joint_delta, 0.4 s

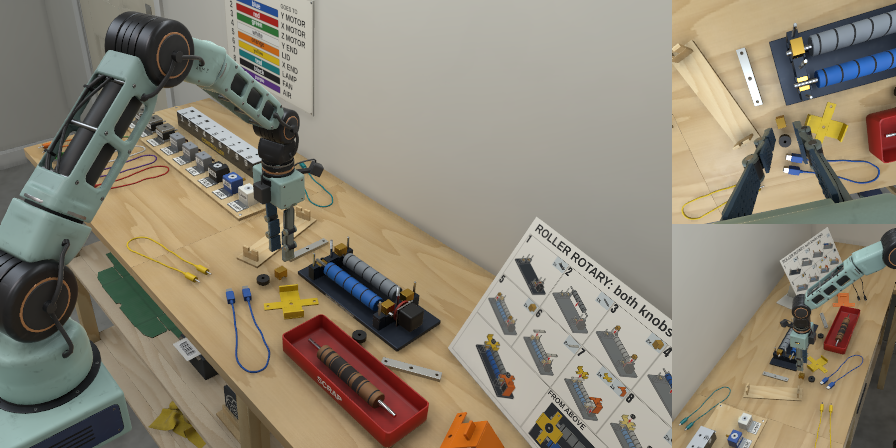R joints -19 44 -1 89 1 46 17, 554 176 86, 0 -1 -100, 2 -100 1, 34. Torso joints 435. Base. Camera -72 -739 888, 54 63 -56, 77 -64 2

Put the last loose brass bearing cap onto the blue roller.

R497520502499502480503500 B500500500
